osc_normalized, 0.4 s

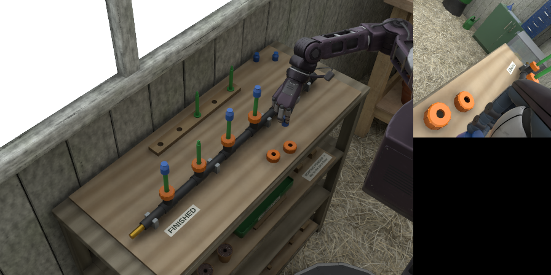R 415 -56 977, 3 1 -100, -16 99 1, 8, tips 11 24 105, 20 43 106, 5 47 107, -8 33 51, -18 33 46. Base. Camera -67 816 1960, 45 -50 -74, -74 -67 1

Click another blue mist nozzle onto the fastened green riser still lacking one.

[-0.003, 0.416, 0.314, 0.034, -0.058, -0.410, 1.00, -0.001, -0.003, 0.004, 0.005, 0.007, 0.001, 0.001, 0.001, -0.002, 0.001, 0.002, -0.017, -0.001, 0.003, -0.006, 0.000, 0.000, 0.000]
